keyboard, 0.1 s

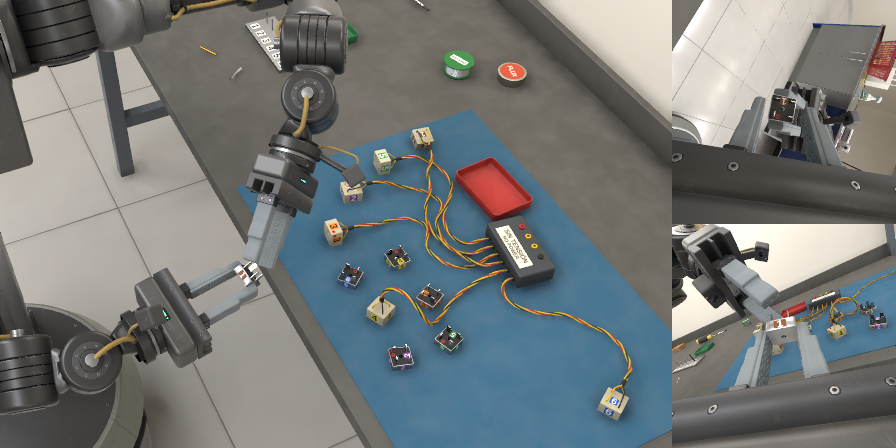R -86 940 737, 82 -6 57, 57 21 -80, 28. L -61 917 761, -28 56 -78, -35 -81 -46, 39. Camera 1061, 3 75 67, 100 -4 0

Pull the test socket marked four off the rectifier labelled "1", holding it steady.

R> x28 L> a2 f4 s4 x2
